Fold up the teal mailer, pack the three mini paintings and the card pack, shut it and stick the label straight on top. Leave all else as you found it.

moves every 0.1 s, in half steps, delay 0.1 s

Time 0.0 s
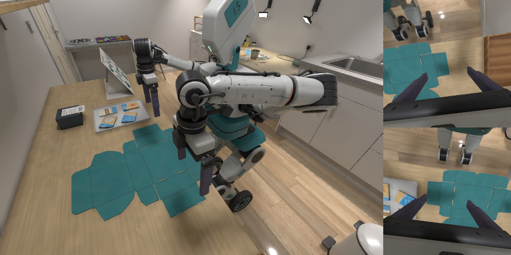C538 R454607422500600500546500411128e448566492 L500604328500600500546500411128e573547343

hold
B500500502
B500500507
B500500514
B500500521
L502500500 B500500528
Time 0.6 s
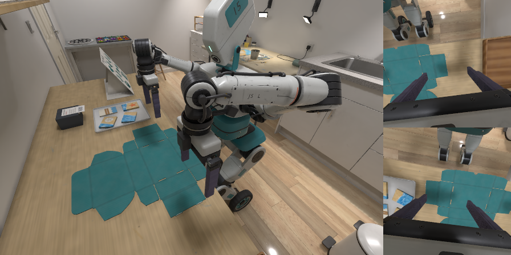C538 R455607419500600500549500413128e447566490 L504604326500600500549500413128e576547343

B500500535
R502500498 B500500541
B500500547
B500500552
L502500500 B500500558
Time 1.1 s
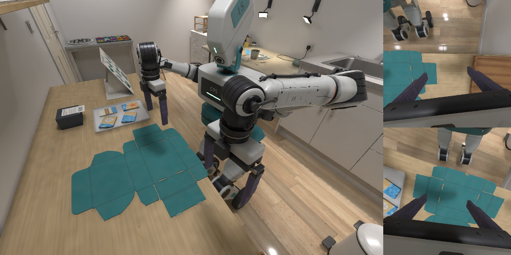C538 R463607404500600500561500421128e445566474 L526604320500600500561500421128e592547347

B500500563
B500500567
B500500571
B500500574
L502500500 B500500577
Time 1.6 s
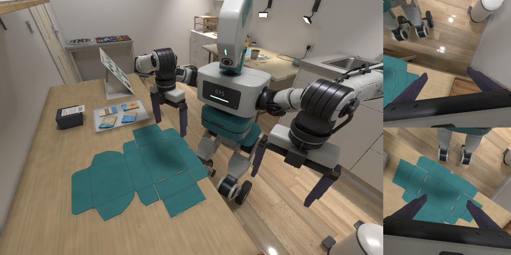C538 R481607383500600500579500439128e445566447 L563604317500600500579500439128e620547360

B500500580
B500500582
B500500582
B500500583
B500500583
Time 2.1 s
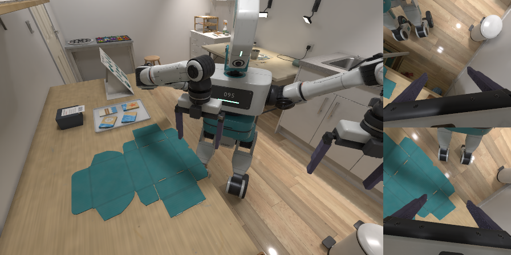C538 R509607363500600500594500466128e455566414 L608604326500600500594500466128e648547384

R502500500 B500500582
B500500581
B500500579
B500500577
B500500574
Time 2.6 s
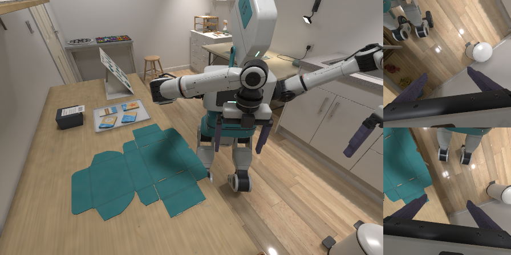C538 R542607354500600500600500497128e476566385 L647604348500600500600500497128e668547416

B500500570
B500500566
B500500561
L500500498 B500500557
R498500498 B500500551
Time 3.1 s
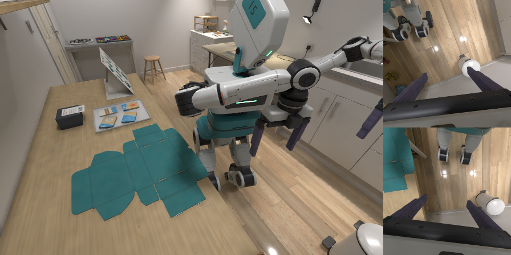C538 R570607354500600500597500522128e499566367 L673604375500600500598500522128e676547447

B500500545
B500500539
L498500500 B500500533
B500500527
R498500500 B500500520
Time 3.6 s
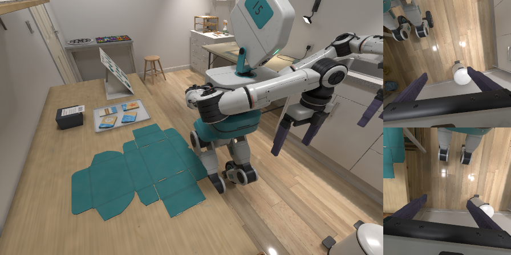C538 R587607357500600500593500537128e515566359 L685604394500600500593500537128e677547467

L500498498 B500500513
hold
L498500498 B507500501
B521500500
B537500500
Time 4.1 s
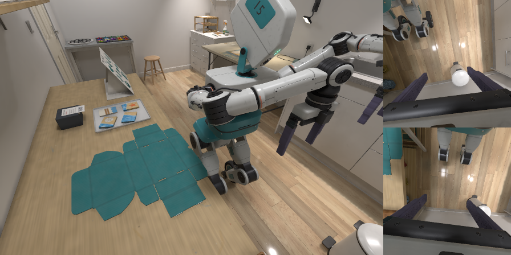C538 R591607357500600500592500540128e520566356 L688604397500600500592500540128e677547471

L504504496 B547500499
B549500499
B543500500
B531500500
B515500500
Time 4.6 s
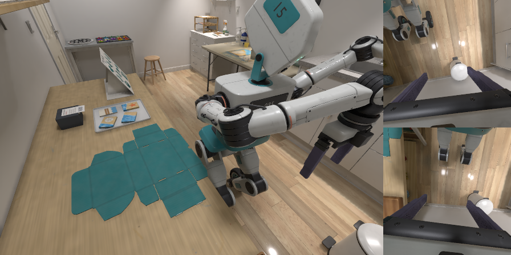C538 R600607334500600500592500540128e529566335 L698605374500600500592500540128e686547450

B502500498
B498500492
B498500484
B500500477
R498500498 L500500498 B500500471
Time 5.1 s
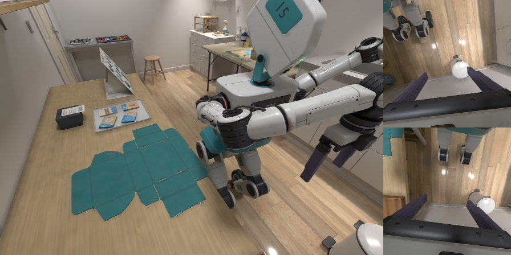C538 R597607332500600500593500537128e528566333 L696604368500600500593500537128e688547444

B501500465
L498500498 B501500458
B500500452
R498500500 B500500446
B500500441
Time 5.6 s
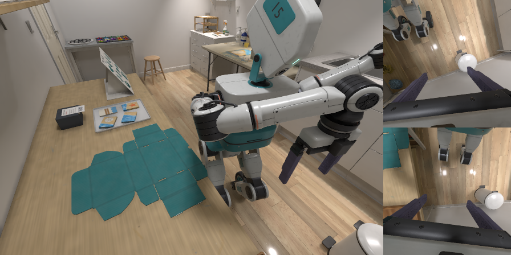C538 R580607328500600500598500522128e513566339 L684604349500600500598500522128e688547426

B500500437
B500500433
B500500429
L498500498 B500500425
B500500422
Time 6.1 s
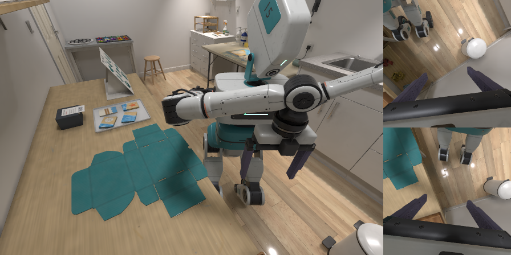C538 R552607328500600500600500496128e490566356 L657604322500600500600500496128e681547396

B500500420
B500500418
B500500417
B500500417
B500500417
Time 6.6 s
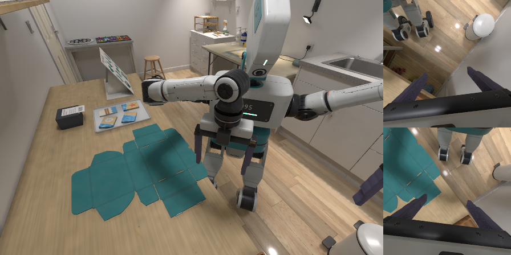C538 R519607338500600500594500466128e469566383 L617604300500600500594500466128e663547363

B500500418
B500500419
B500500421
B500500423
B500500427
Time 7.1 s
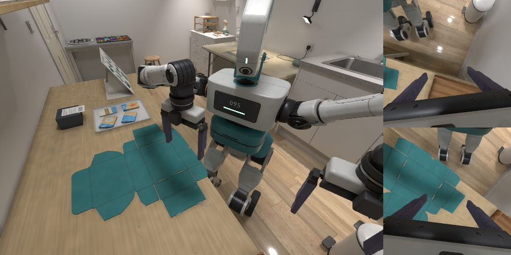C538 R491607358500600500579500439128e457566416 L572604291500600500579500438128e635547337

B500500430
B500500434
B500500438
L502500500 B500500444
B500500449
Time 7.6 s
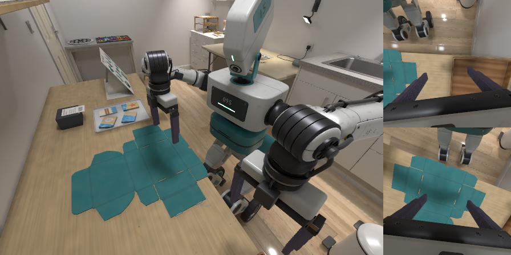C538 R473607380500600500561500421128e455566446 L535604295500600500561500420128e606547323

B500500455
B500500461
B500500467
B500500473
R500500498 L502500500 B500500480
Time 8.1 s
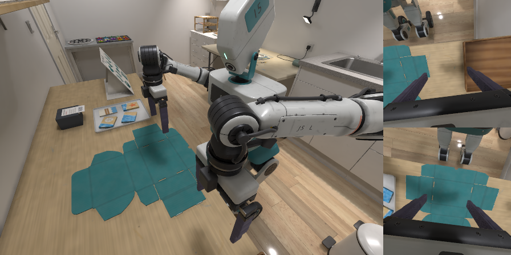C538 R465607395500600500548500412128e458566464 L514604301500600500548500412128e587547318

B500500488
R502500498 L502500498 B500500495
hold
hold
hold
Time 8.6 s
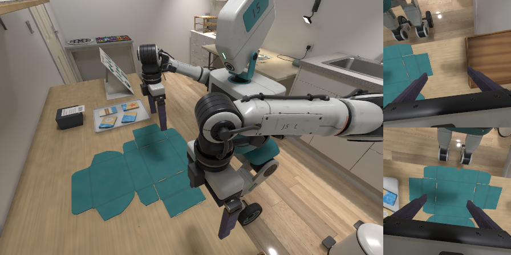C538 R464607398500600500545500411128e459566468 L510604303500600500545500411128e583547317

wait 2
L498502498
L492504499498500504500
L486506497497498508500
L480506496495498512500e508496503
L473508492495498514500e508494505
L467508493493498519500e510494503
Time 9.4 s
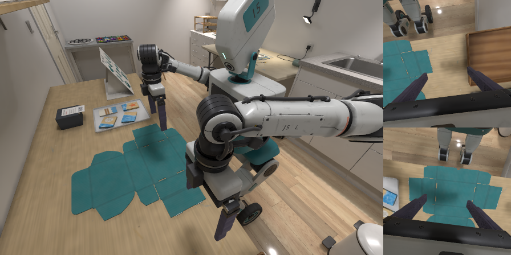C538 R464607398500600500545500411128e459566468 L507605302494600498546500411128e584547318

L461508493494496523500e514496503
L455508494494496525500e516496505
L451508494492498529500e516498503
L448504496492498531500e520496504
L446500500495498535500e522496504
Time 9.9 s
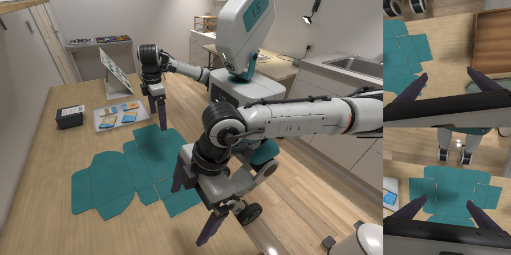C538 R464607398500600500545500411128e459566468 L496608300474596491547505412128e587546319

L444494504495500537500e525498506
L444490508497500540500e527498506
L447484512499500542500e529498506
L449476518499502544500e529500506
L454472524499504544500e529500506
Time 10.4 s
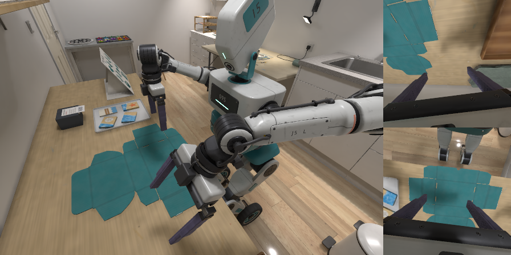C538 R464607398500600500545500411128e459566468 L480606302442581487544518412128e594545320

L460466523496508544500e529500506
L471464514485516543500e529500508
L486466501467524539500e531502508
L501470492443532535500e533502509
L515476493420542528500e533502511
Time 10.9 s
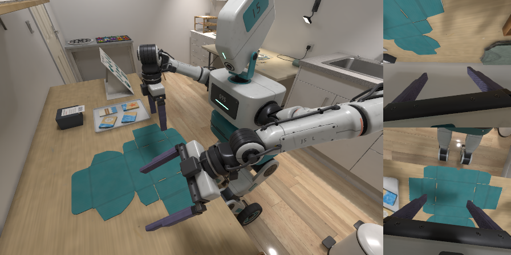C538 R464607398500600500545500411128e459566468 L471597306414550489524520405128e601545322

L526484504408546525500e531500514
L536490525406548524500e531500514
L546492545410548525500e531502514
L553500566418550525500e531504514
L559506582426550526500e529506512
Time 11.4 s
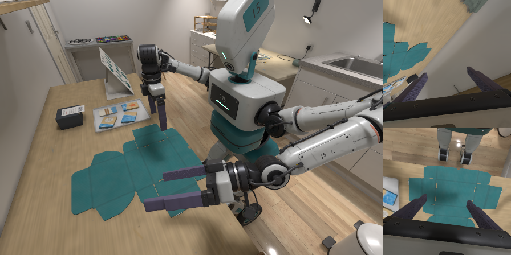C538 R464607398500600500545500411128e459566468 L480593310402521501487443419128e611545326

L565508591434548527500e527506510
L572508595442546529500e525506510
L576508596448544530500e523506510
L576508594456542532500e521506508
L575504588466538531500e516508505
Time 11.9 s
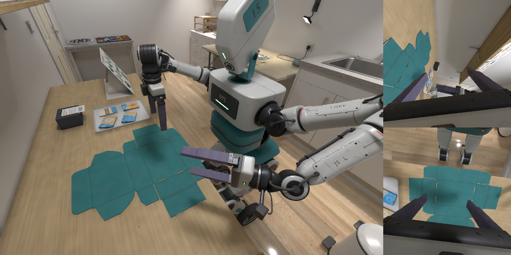C538 R464607398500600500545500411128e459566468 L499595335407506536485404475128e619547329

L572502579472534528500e516506505
L568500567478530526500e512506505
L559498558484526523500e510506503
L548498546487522519500e508506501
L539498533491516515500e506504500
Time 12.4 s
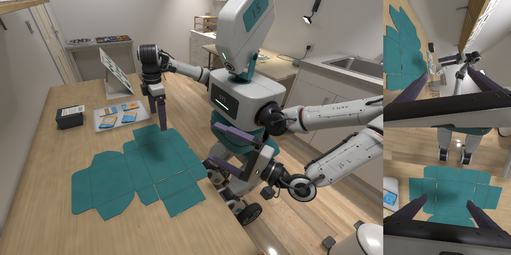C538 R464607398500600500545500411128e459566468 L518596355421494561508400502128e624549331

L526500522495510510500
L513500513496506504500
hold
L500498500500502500500
hold
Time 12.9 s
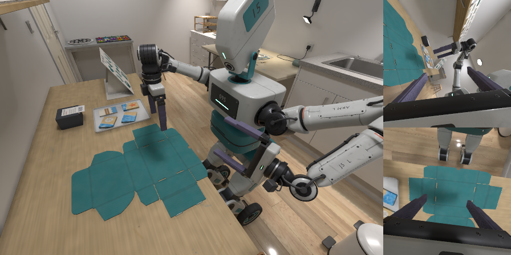C538 R464607398500600500545500411128e459566468 L524595361427492568517402506128e625549332

hold
R484512503500500500495e499498510 L508500505476512524462
R466522507500500500490e499494518 L515500509452524550460
R460526505500498500500e500492520 L512504505442526559460
R460524505498498502486e499492518 L506508504442524559500
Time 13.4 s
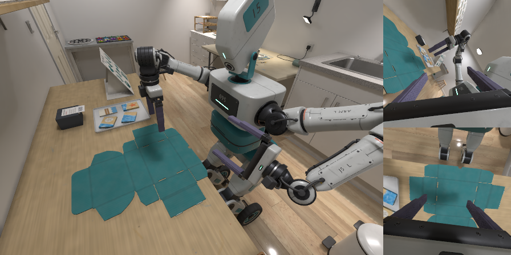C538 R461609399500600500545500411128e459565470 L526595362436492576536409520128e626554328

R460524507e495502516 L498510498442522559460
R461526509500500502495 L489512491445520561477
R460526507 L479514484445516561500
R460526507500498500495 L468512480443514561500
R460526507498498500500 L456506475443514561500
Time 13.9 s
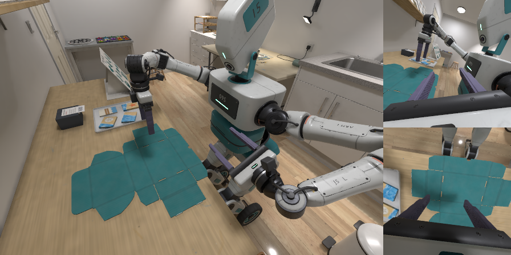C538 R450616401499600500546500411109e458567474 L524598360454506588581464545080e625570318

R462526507498500500495 L446500472442512559500
R464524505498500500500 L442494473446510556500
R466520507498498500495 L442488473450508554500
R470518506 L444496474457510542500
R474516504 L448510482462514525500
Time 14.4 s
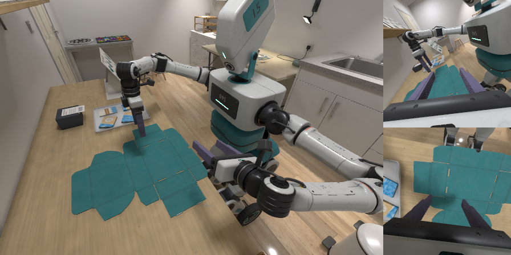C538 R440623402500600498547499412094e456571476 L510597353455528585587536535080e614595307

R478516502 L449522486463518515500e374576486
R478516504498500500496 L451530490461520511500e377534492
R472518506 L439550487450530506500
R466520507500500498495 L426568484438540501500
R462524507 L416578481432546499500e355446518
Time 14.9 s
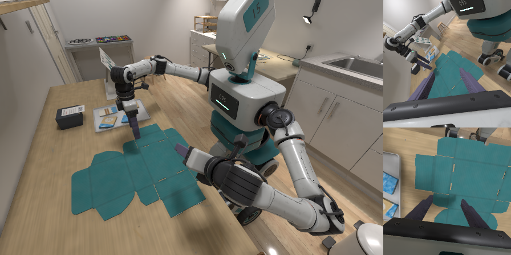C538 R433628404500600497548498412090e455574476 L496604348465553577583556498080e578614303

R462526507500498498495 L414580477430546500500e381414521
R464526507 L416580473428546500500e398406530
R468528505e498510498 L413580469426546500500e407410543
R476534504498500500500 L411578465426548502500e410426555
R486538503 L417576464430546502500e419458561
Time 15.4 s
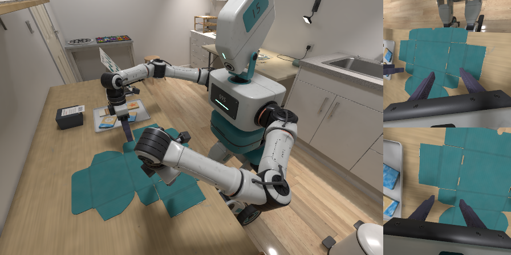C538 R423635405502600497548497412080e454578474 L472625342494593536567531432080e544594311

R494536500500500500500 L444576476454530502500
R500532500 L473574490482512501500
R502534498 L494566494496502502500
R500540500 L498554500
R498538500 L500542502
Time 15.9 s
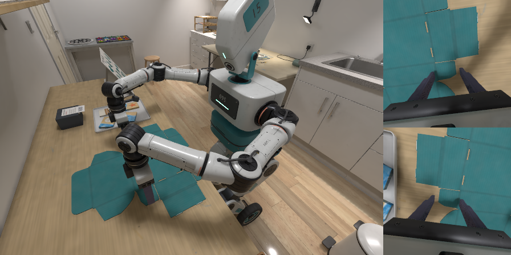C538 R422645405502600497548496413080e453583475 L460644337499600503548503412080e532592320

R498530500 L500534502
R500518500 L502520500
hold
hold
R506506494 L498508502
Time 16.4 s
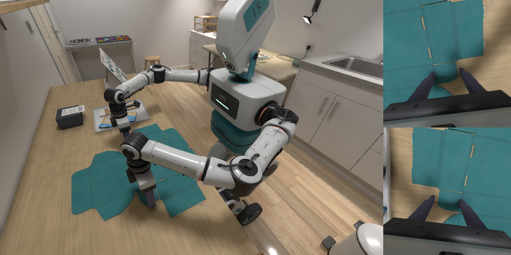C538 R421650406501600497548497413080e453586475 L459650337498600503548503412080e533595319

R509504487 L496506506
R513504481 L493504513
R511504481 L491504517
R507504485 L491504515
R503502492
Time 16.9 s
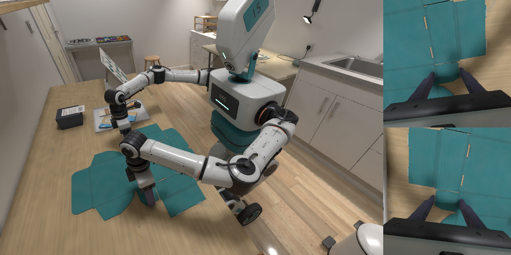C538 R423650403502600497548497412080e453586473 L459650339498600503548503413080e532595320

R503496492 L495498508
R503488492 L497490508
R505480492 L497480508
R507472491 L495472510
R507470487 L493470513
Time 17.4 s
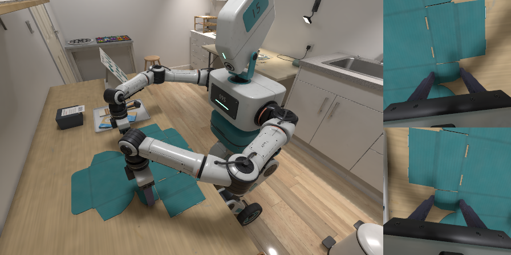C538 R423648403501600498548497412081e453585473 L458648339499600502549502413081e531594320

R507472487 L495472512
R500492500 L500492502
R493514513 L507516489
R493532515 L509534485
R496536506 L505536492
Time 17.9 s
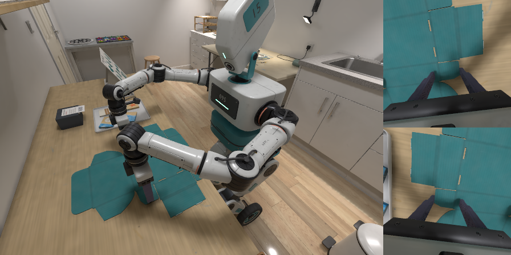C538 R423645403502600497548497413080e453583473 L458645339498600503548503413080e531592320

R502522496498500498500 L498522504502500502500
R505502490496500498500 L493504511504500502500
R507486487490500495500 L493486511510500505500
R505476490483500491500 L495474510517500511500
R507464487477500488500 L493464513521500512500
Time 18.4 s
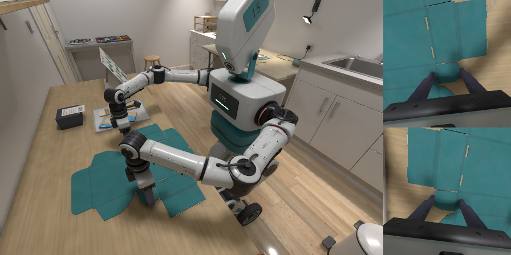C538 R423649403504600494548493413081e453586475 L458649339497600506549507413081e533595319

R509460485477500488500 L491460515521502512500
R511460481479498490500 L489460519521502512500
R514460477481498489500 L488460523519500511500
R516464473483500489500 L486464529517500509500
R516468471485500491500 L482466531515500509500
